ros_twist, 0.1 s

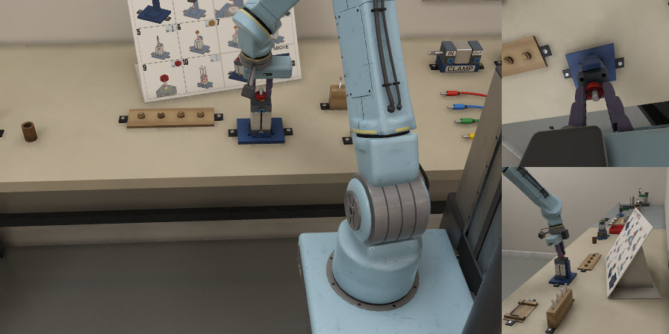R 250 -455 120, -1 -17 -98, -100 1 0, 24. Camera 323 706 901, -4 -75 -66, -100 5 1

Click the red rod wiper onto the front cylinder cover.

twist: {linear: {x: 0.000, y: 0.001, z: -0.018}, angular: {x: 0.00, y: 0.00, z: 0.00}}
gripper: {position: 0.000}
